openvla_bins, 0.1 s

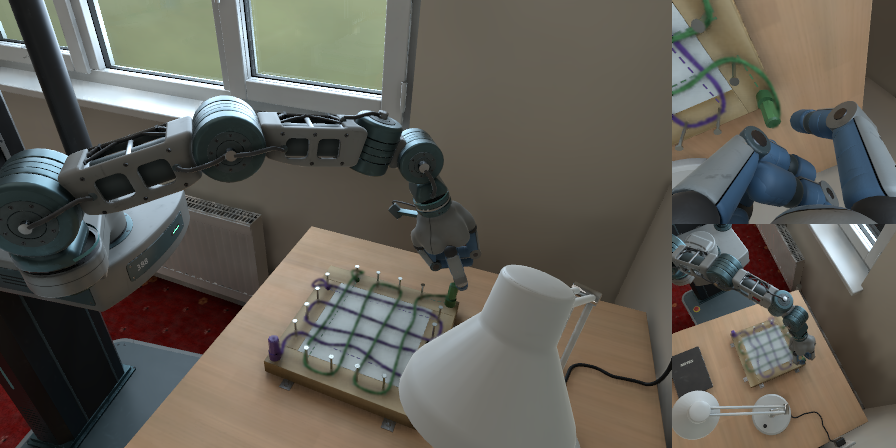R 226 93 852, 38 77 52, 92 -33 -20, 0, tips 0 25 125, 22 0 158, 0 -17 91, -22 0 158. Base. Camera 665, 0 -82 -57

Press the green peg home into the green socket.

127 128 128 127 152 138 0 128 128 128 128 128 128 128 128 128 128 128 128 128 128 128
